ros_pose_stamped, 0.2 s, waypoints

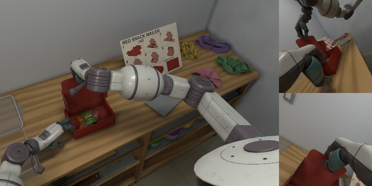R 852 83 262, 36 -1 -93, 93 -2 36, 0, tips 25 56 149, 30 73 150, 5 74 148. L 721 217 71, 23 -48 -85, -37 76 -53, 58, tips 22 -19 153, 30 -97 155, 6 -97 154. Base. Camera 115 306 1034, 52 -41 -75, -53 -84 10
right_pose: {position: {x: 0.8522, y: 0.0826, z: 0.2622}, orientation: {x: 0.703, y: 0.686, z: 0.130, w: 0.132}}
right_gripper: {position: 0.0000}
right_thumb: {thumb_x: 0.0245, thumb_y: 0.0558, thumb_z: 0.1487}
right_index: {index_x: 0.0300, index_y: 0.0730, index_z: 0.1504}
right_middle: {middle_x: 0.0047, middle_y: 0.0735, middle_z: 0.1481}
left_pose: {position: {x: 0.7213, y: 0.2175, z: 0.0708}, orientation: {x: -0.217, y: 0.936, z: -0.271, w: 0.062}}
left_gripper: {position: 0.0578}
left_thumb: {thumb_x: 0.0218, thumb_y: -0.0187, thumb_z: 0.1529}
left_index: {index_x: 0.0297, index_y: -0.0971, index_z: 0.1549}
left_middle: {middle_x: 0.0056, middle_y: -0.0967, middle_z: 0.1544}
base: {forward: 0.0000, left: 0.0000, turn_left: 0.000}

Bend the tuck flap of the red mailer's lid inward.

right_pose: {position: {x: 0.8483, y: 0.0833, z: 0.2578}, orientation: {x: 0.692, y: 0.672, z: 0.185, w: 0.188}}
right_thumb: {thumb_x: 0.0274, thumb_y: 0.0808, thumb_z: 0.1354}
right_index: {index_x: 0.0295, index_y: 0.0584, index_z: 0.1437}
right_middle: {middle_x: 0.0062, middle_y: 0.0603, middle_z: 0.1411}
left_pose: {position: {x: 0.7218, y: 0.2179, z: 0.0592}, orientation: {x: -0.218, y: 0.940, z: -0.256, w: 0.059}}
left_gripper: {position: 0.0430}
left_thumb: {thumb_x: 0.0216, thumb_y: -0.0188, thumb_z: 0.1529}
left_index: {index_x: 0.0297, index_y: -0.0825, index_z: 0.1525}
left_middle: {middle_x: 0.0056, middle_y: -0.0965, middle_z: 0.1543}
base: {forward: 0.0000, left: -0.0001, turn_left: 0.000}
